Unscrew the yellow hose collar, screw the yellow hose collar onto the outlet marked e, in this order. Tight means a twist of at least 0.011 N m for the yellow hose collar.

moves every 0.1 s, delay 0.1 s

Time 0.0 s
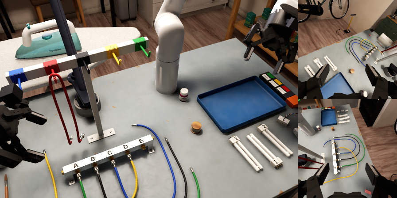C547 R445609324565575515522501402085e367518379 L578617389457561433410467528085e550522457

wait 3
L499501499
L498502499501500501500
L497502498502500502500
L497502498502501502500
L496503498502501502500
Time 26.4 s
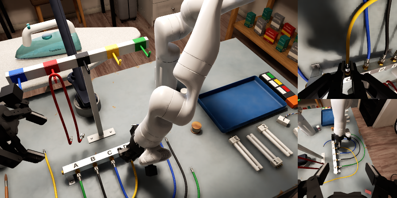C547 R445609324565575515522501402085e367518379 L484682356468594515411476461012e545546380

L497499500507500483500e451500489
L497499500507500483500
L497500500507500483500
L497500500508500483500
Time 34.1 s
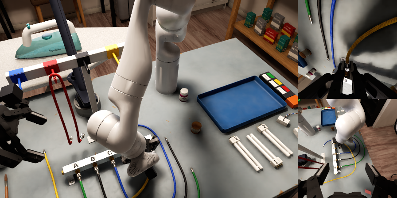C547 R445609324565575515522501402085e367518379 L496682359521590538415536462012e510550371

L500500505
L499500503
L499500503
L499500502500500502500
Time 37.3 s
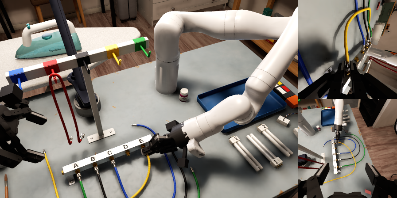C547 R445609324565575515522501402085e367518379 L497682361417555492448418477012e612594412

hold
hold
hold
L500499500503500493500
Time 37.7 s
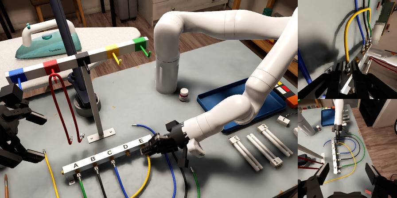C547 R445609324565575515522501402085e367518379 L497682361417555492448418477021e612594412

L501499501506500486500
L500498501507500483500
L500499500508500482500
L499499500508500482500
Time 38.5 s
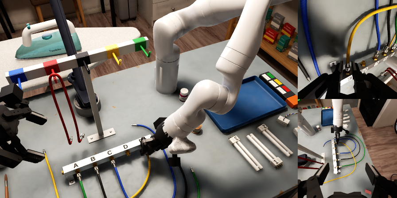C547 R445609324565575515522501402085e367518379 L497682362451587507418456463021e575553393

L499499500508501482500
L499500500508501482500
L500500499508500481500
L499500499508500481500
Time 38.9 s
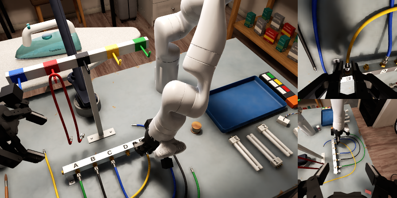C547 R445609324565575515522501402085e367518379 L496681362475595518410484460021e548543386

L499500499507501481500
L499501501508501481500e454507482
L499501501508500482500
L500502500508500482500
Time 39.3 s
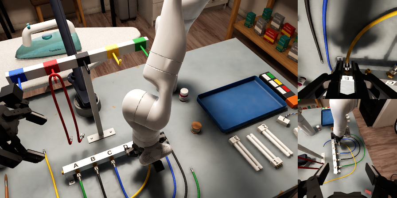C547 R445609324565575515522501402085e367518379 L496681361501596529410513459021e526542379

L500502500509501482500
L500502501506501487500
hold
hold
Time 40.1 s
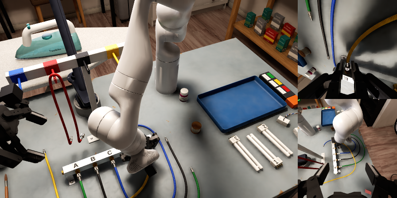C547 R445609324565575515522501402085e367518379 L496681361521590538415535462013e510549372

L500500500
hold
L500500500500500500495
L501500500497500506500
L501500500494500513500
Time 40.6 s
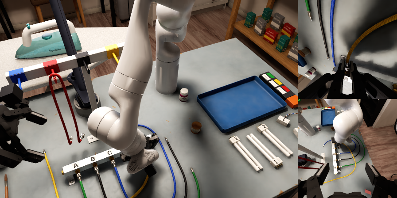C547 R445609324565575515522501402085e367518379 L496681361521590538415535462012e510549372

L501500500493500517500
L501500500493500517500
L501500500493500517500
L501500500493500517500
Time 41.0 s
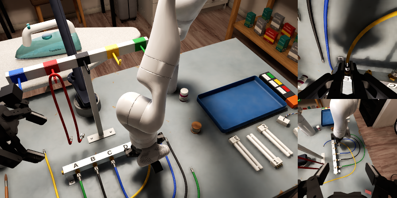C547 R445609324565575515522501402085e367518379 L496681361499596528409511459012e525543379

L501500500492500517500
L501501500492500518500
L501501500493500518500
L501501500493500517500
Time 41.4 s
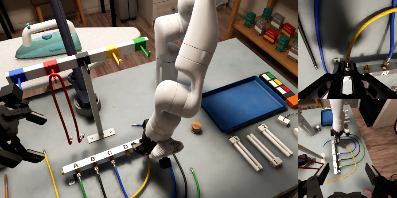C547 R445609324565575515522501402085e367518379 L496681362473595516410481460012e546542386

L501501500493500517500
L501501500493500517500
L501501500492500517500e567540519
L501501500492500518500e567548522
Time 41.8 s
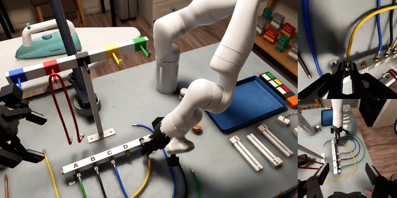C547 R445609324565575515522501402085e367518379 L497681362449586506419454464012e572551392

L501501500492500518500e562554524
L501501500493500518500
L501501500492500518500
L501501500492500517510
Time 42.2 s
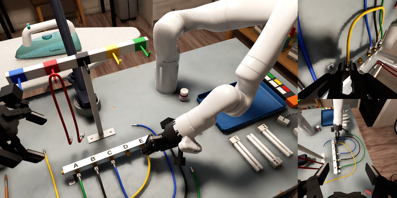C547 R445609324565575515522501402085e367518379 L497682362428569497434430471012e599574403

L501500499495500511509
L501500499498500505500
hold
hold
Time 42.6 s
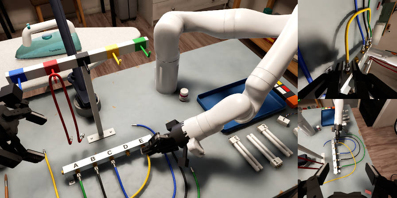C547 R445609324565575515522501402085e367518379 L497682362417555492447418477021e611593412

hold
L499500500504500492500
L499499500507500485500
L498498500508500482500
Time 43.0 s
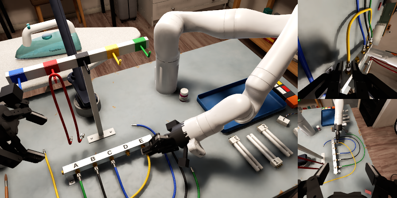C547 R445609324565575515522501402085e367518379 L497682362420559493444421475021e609588409

L500500500508500482500
L499500500507500482500
L499499499507500482500
L499498500508501482500
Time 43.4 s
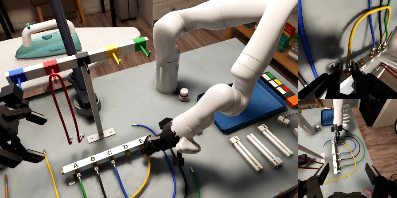C547 R445609324565575515522501402085e367518379 L497682362438578501426442466021e587562397

L500499499508500482500
L499500500507500482500
L499500500507501481500
L499499500508501481500
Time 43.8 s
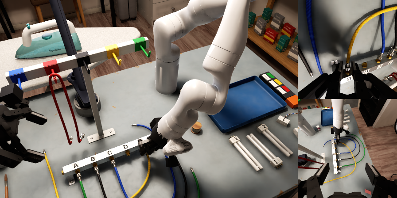C547 R445609324565575515522501402085e367518379 L497682362460591511414467461021e559546388

L499499499508500482500
L499500500508500482500
L499500500508501481500
L499501500508501481500e454509482
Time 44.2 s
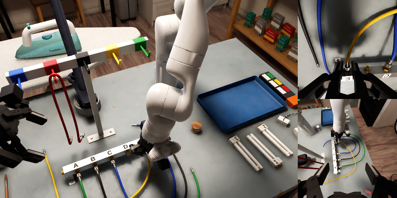C547 R445609324565575515522501402085e367518379 L496681361486596522409496459021e535541383

L500502500508500481500
L500502501508500481500
L499501500508501483500
L500502501506501489500
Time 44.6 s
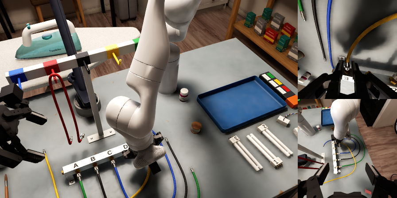C547 R445609324565575515522501402085e367518379 L496681361512594533412526460021e516545375

hold
hold
L500501500500500500487
hold
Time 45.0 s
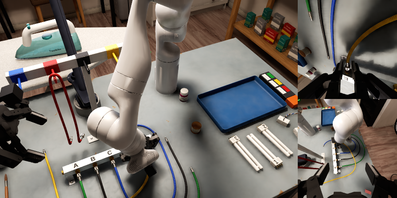C547 R445609324565575515522501402085e367518379 L496681361521590538415536462021e509549372

hold
hold
L500500500500500501500
L500500501497500507495
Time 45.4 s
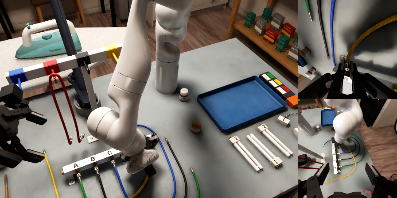C547 R445609324565575515522501402085e367518379 L496681361521590538415536462012e509549372

L501500501494500514500
L501500501493500518500
L501500501493500518500
L501500500493500517500
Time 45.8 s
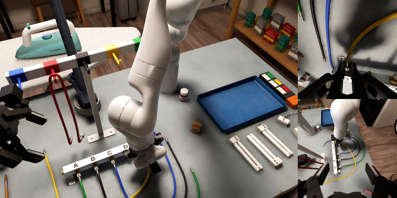C547 R445609324565575515522501402085e367518379 L496681361504595530410516460012e521543378

L501500500493500517500
L501500500493500517500
L501500501493500517500
L501501501493500517500
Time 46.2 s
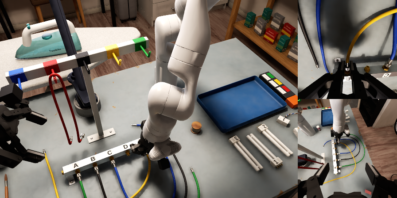C547 R445609324565575515522501402085e367518379 L496681361478596518409487460012e541541385

L501501500493501517500
L501501500493500517500
L501501500493500517500e567534517
L501501500493500518500e568541519
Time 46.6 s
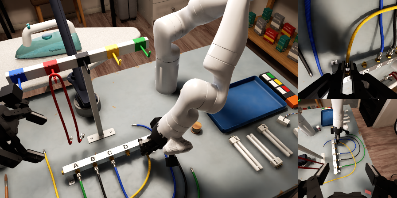C547 R445609324565575515522501402085e367518379 L497681362454588508416459463012e566548391

L501501500493500518500e564547522
L501501500493500518500
L501501500492500517500
L501501500492500517500
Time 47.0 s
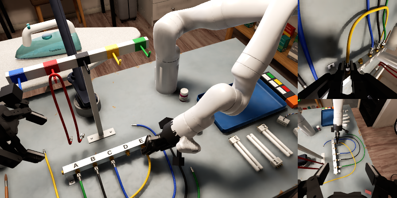C547 R445609324565575515522501402085e367518379 L497682362432573498431435469012e594568400

L501500500493500516510
L501500500496500510509
hold
L500500500500500501500
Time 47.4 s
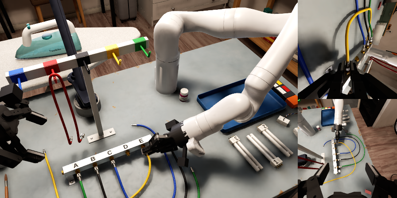C547 R445609324565575515522501402085e367518379 L497682362418556492447419477017e611591411

hold
hold
hold
hold
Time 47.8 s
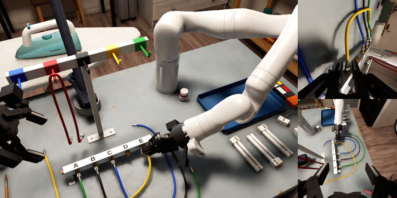C547 R445609324565575515522501402085e367518379 L497682362417555492448418477021e611592412

hold
L500500500503500492500
L500500500507500485500
L498499500508500483500
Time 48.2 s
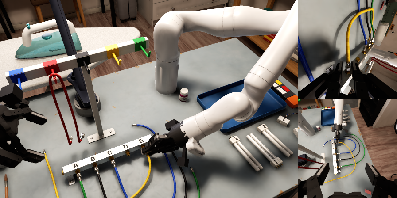C547 R445609324565575515522501402085e367518379 L497682362422562494441423474021e608587409

L499499500508500482500
L499499500508500482500
L500499499507500482500
L499499499507500482500
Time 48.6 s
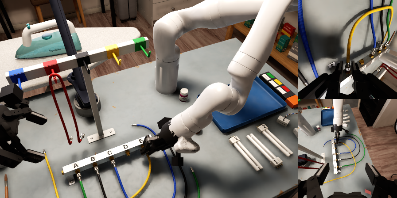C547 R445609324565575515522501402085e367518379 L497682362441580503424445465021e586561396

L499499500508500482500
L499499500508501482500
L499499499508501481500
L499500499508500481500
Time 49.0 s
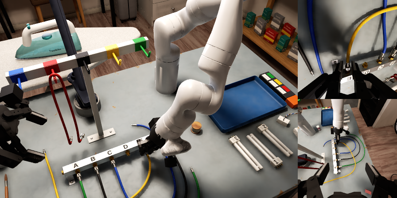C547 R445609324565575515522501402085e367518379 L497681362464592513413471461021e558545388

L499500500507500482500
L499500500508501482500
L499500500508501481500
L499501500508501481500e454509482
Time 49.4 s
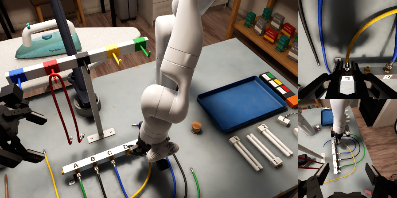C547 R445609324565575515522501402085e367518379 L496681361489596524409500459021e534541383

L500502500508500481500
L500502501509500481500
L499502501508501483500
L500502501505501489500
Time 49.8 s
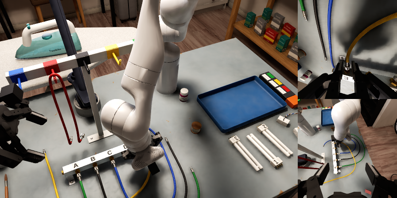C547 R445609324565575515522501402085e367518379 L496681361515593535413529461021e515545375

hold
hold
L500501500501500500487
hold
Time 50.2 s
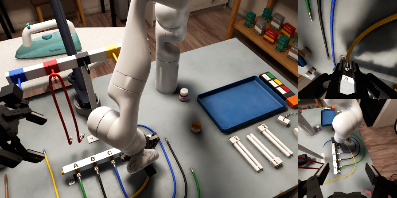C547 R445609324565575515522501402085e367518379 L496681361521590538415536462021e509549373

L500500500500500500500
hold
L500500501499500501500
L500500501497500507495
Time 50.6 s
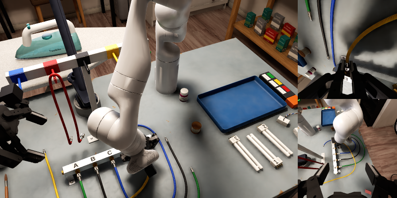C547 R445609324565575515522501402085e367518379 L496681361521590538415535462012e509549372

L501500501494500514500
L501500501493500517500
L501500501493500517500
L501500500493500517500
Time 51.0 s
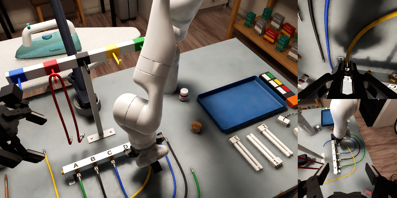C547 R445609324565575515522501402085e367518379 L496681361501596528409513460012e520543378

L501500500493500517500
L501500501493500517500
L501501501493500517500
L501501501493501517500
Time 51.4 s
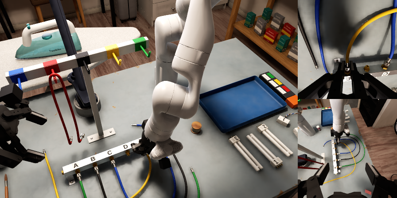C547 R445609324565575515522501402085e367518379 L496681361475595517410484460012e540541385

L501501501493500517500
L501501501493500517500
L501501500493500517500
L501501500493500518500
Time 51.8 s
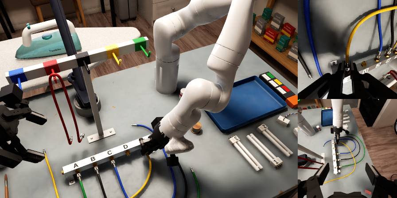C547 R445609324565575515522501402085e367518379 L497681362451587506418456464012e565548391

L501501500493500518500e567549521
L501501500493500517500e563555524
L501501500493500517500e556559526
L501501500492500518500e550563529
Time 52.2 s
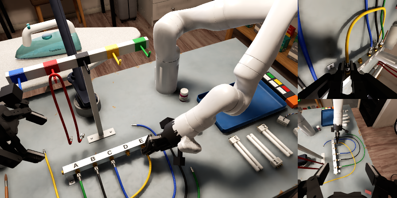C547 R445609324565575515522501402085e367518379 L497682362430571497433432470012e594568400

L501501500493500517510e542562529
L501500500496500510509
hold
hold
